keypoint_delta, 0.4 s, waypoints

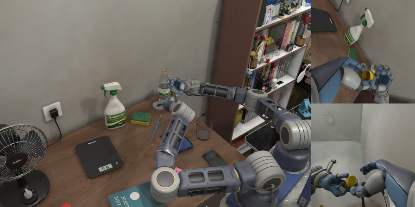R 107 1012 1314, -28 -4 -96, -63 -75 21, 47, tips 13 9 105, 20 69 105, 5 69 105, -8 34 55. L 94 1009 1269, 28 6 96, 74 -65 -18, 17, tips 13 -18 105, 13 -58 106, 6 -38 54, -8 -36 48. Camera 1263, 1 64 77, 100 -2 0

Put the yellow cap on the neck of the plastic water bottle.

R499502500503500498498494501t500500500i500500500m500500500r500500500 L502501501487507502510487497t500493499i501507499m500500500r500500500
